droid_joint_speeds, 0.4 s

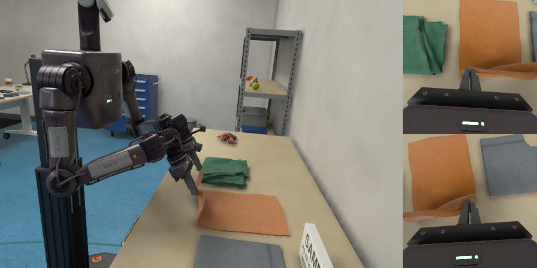R joints 1 11 -14 117 -43 -87 62, 486 -128 934, 49 -1 -87, -2 -100 0, 4. L joints 5 18 -36 118 1 -88 39, 474 78 937, 49 -1 -87, -1 -100 0, 2. Torso joints 795. Base. Camera 597 -1002 1417, -11 95 -29, 99 13 6

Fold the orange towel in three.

[0.29, -0.44, 0.27, -0.48, -0.05, -0.24, -0.38, 1.00, 0.13, -0.48, 0.36, -0.43, -0.11, -0.16, -0.37, 0.96, 0.000, 0.000, 0.000, 0.000]
